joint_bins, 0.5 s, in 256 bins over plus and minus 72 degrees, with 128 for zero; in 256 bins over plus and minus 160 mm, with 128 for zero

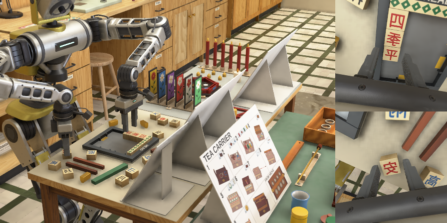R joints 100 60 -124 134 -104 69 26, 297 -218 33, -1 0 -100, 76 -65 -1, 43. L joints 98 15 -111 100 -86 70 85, 395 17 58, 0 0 -100, 4 -100 0, 43. Torso joints 379. Base. Camera 1509 -1317 879, -53 75 -40, 82 58 0

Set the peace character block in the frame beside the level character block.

127 128 128 128 127 127 128 99 127 129 137 98 136 140 19 100 128 128 128 128
